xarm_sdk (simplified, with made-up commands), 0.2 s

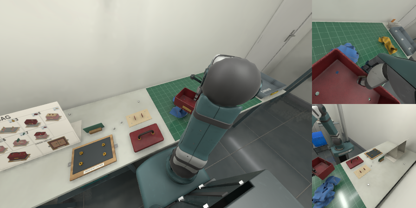R 371 -312 184, -9 36 -93, 43 -83 -36, 9, tips 16 35 124, 24 59 126, 7 59 126. Base. Head -23 49. Camera 12 143 712, 60 -25 -76, -39 -92 0
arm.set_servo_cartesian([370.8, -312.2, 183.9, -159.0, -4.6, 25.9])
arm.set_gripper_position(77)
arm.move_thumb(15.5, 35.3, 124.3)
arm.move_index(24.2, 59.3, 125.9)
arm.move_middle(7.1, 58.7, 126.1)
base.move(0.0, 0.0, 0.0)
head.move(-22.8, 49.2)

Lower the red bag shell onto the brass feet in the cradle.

arm.set_servo_cartesian([372.0, -311.7, 184.7, -158.8, -4.5, 25.9])
arm.set_gripper_position(0)
arm.move_thumb(15.4, 37.4, 123.8)
arm.move_index(24.0, 58.4, 125.7)
arm.move_middle(6.8, 55.7, 124.9)
